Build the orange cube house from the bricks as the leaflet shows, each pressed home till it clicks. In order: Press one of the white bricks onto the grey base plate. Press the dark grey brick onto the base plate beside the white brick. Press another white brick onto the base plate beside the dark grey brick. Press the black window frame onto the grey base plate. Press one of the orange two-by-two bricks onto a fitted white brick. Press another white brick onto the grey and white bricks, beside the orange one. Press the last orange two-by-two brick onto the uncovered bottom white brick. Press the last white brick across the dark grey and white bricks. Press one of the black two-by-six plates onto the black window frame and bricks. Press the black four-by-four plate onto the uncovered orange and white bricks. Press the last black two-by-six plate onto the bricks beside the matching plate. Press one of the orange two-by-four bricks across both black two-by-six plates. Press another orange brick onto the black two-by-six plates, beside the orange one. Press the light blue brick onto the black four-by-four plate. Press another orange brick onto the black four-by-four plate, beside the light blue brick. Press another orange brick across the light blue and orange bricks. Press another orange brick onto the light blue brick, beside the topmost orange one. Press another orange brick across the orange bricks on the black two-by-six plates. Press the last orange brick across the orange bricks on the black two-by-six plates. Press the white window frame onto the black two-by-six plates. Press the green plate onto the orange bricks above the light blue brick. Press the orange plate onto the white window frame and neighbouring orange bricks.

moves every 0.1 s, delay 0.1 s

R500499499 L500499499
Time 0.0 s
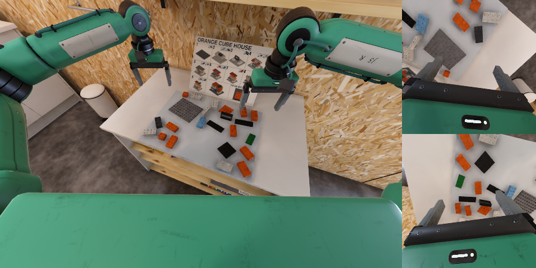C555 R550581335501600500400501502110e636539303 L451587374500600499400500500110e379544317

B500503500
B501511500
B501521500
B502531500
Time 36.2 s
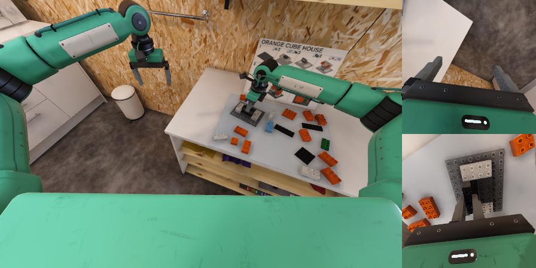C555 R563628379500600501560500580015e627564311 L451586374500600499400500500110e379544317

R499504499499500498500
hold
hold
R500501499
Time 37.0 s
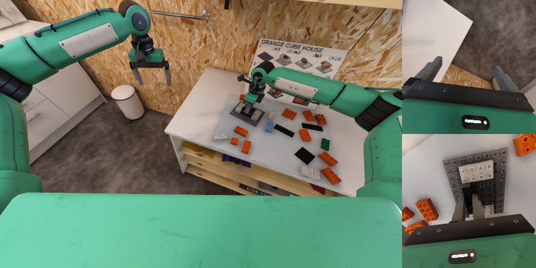C555 R563631379501600499560500580015e626565312 L451586374500600499400500500110e379544317

R498499497
R499500498
R501500500
R501502500
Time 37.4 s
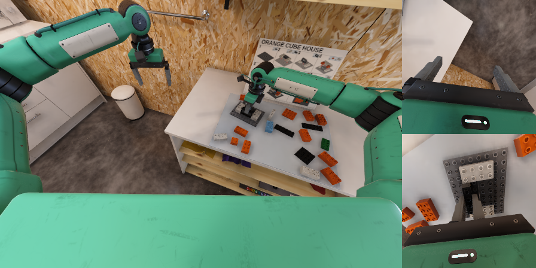C555 R563631379501600500559500580015e626565312 L451586374500600499400500500110e379544317

R501504499
R500507499
R501510499
R501509499
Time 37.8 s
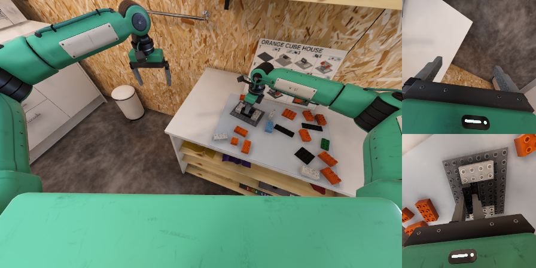C555 R563632379501600500560499580015e626565313 L451586374500600499400500500110e379544318

hold
hold
R501504499
R500500499500500500513
hold
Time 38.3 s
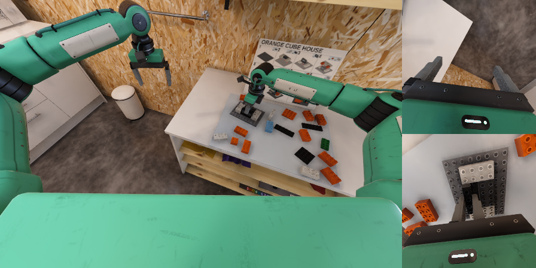C555 R563632379501600500560499580018e626565312 L451587374500600499400500500110e379544318

R500499499
hold
hold
hold
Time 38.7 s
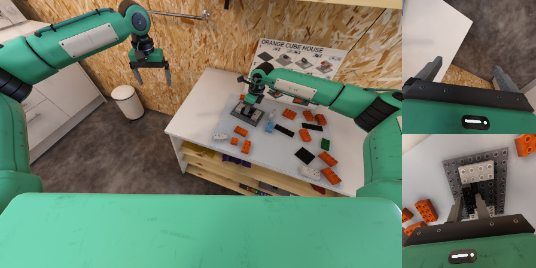C555 R563632379501600500560499580028e626565312 L451586374500600499400500500110e379544317

hold
R500489499
R499479496
R492479483500497500500
R485485469500493500506
